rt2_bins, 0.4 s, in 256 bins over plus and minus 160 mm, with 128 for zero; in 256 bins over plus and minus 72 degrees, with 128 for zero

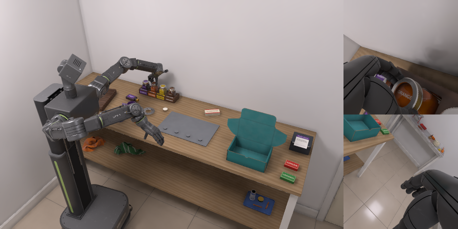R 575 -65 312, 0 0 -100, 100 0 0, 81, tips 13 -10 103, 18 89 104, 3 90 105, -11 90 102, -24 88 86. L 210 795 111, -1 1 -100, 81 -58 -1, 47, tips 13 -10 105, 20 -70 105, 5 -70 105, -8 -34 53, -18 -33 48. Base. Camera 1091 -1155 1348, -29 76 -59, 94 34 -2

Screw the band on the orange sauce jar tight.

0 128 128 128 128 128 128 0 128 128 128 128 128 128 128 128 128 128 128 128 128 128 128 127 128 128 128 127 58 153 127 135 130 129 126 129 128 126 129 128 128 127 128 128 127 128 128 128
